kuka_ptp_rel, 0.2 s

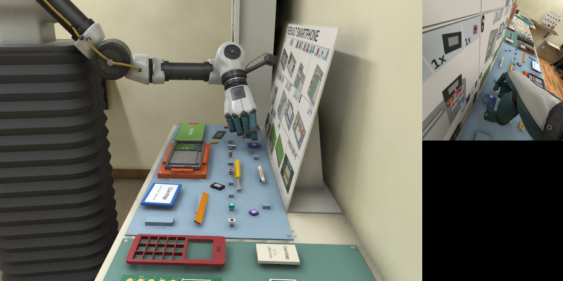R joints 35 -4 54 -43 -84 111, 576 -312 847, 27 -5 -96, -19 -98 0, 16, tips 17 25 107, 17 69 108, 6 43 75, -10 40 66, -22 39 60. Torso joints 398. Base. Camera 361 -1104 1132, 12 93 -34, 99 -13 0

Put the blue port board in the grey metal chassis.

PTP_REL {A1 -0.18, A2 0.09, A3 -1.47, A4 -0.03, A5 1.40, A6 0.87}
